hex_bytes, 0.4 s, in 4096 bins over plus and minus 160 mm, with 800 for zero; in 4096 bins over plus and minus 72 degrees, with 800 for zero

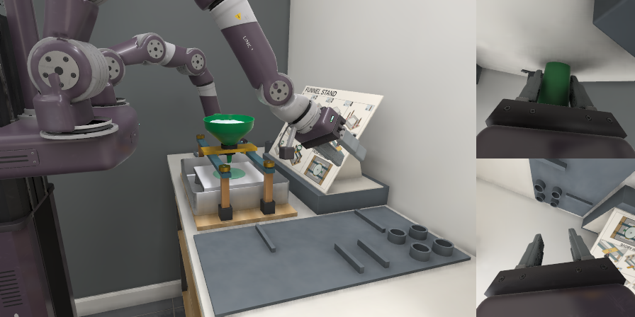R 238 192 636, 75 65 12, -49 43 76, 50. L 40 378 1328, 57 61 55, -69 -1 72, 52. Base. Camera 406, 0 30 96, 100 1 0

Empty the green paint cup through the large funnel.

80080080080080080076980680480080080080037D800800800
